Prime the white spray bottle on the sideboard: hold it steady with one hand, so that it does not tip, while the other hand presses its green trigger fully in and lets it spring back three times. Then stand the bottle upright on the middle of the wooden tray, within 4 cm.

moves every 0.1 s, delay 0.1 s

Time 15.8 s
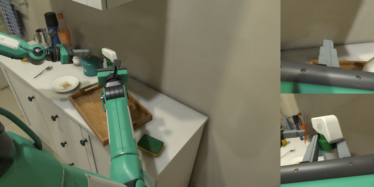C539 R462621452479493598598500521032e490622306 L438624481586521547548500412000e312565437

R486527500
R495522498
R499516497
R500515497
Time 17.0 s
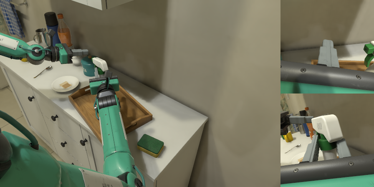C539 R457628453477491597597499523032e488622309 L438624480586521547548500412000e313565437

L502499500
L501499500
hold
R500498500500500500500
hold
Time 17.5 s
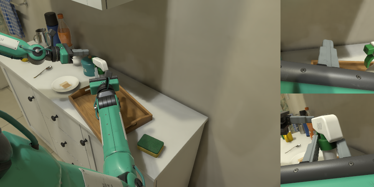C539 R457628453477492597597499523032e488622309 L438624480586521547548500412000e313566437

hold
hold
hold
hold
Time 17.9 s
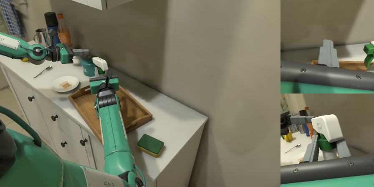C539 R457628453477491597597499523032e488622309 L439624481586521547548500412000e313565437

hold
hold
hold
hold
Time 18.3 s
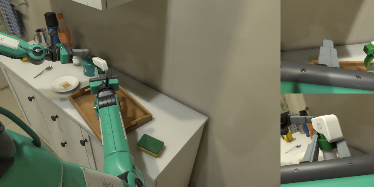C539 R457628453477491597597499523032e488622309 L439624481586521547548500412000e313565437

hold
hold
R500499498500500500538
hold
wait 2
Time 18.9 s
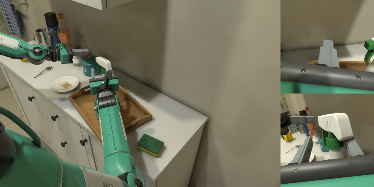C539 R458628453477491597597500523070e488622308 L439624481586521547548500412000e313565437

R500499497
R504507484497500499500
R508515467496500499500
R512515452
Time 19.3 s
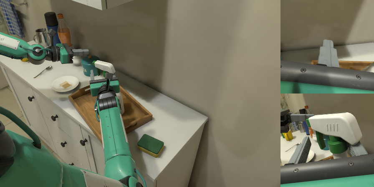C539 R459631447477495597597500523070e490624302 L439624481586521547548500412000e313565437

R513509446
R513504445
R511502450
R506501468
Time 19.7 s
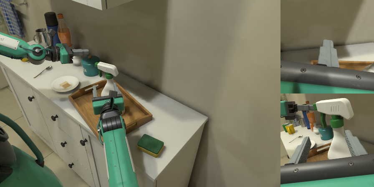C539 R465634423477495597597500523070e495626280 L439624480586521547548500412000e313565437

hold
R500499499
hold
hold
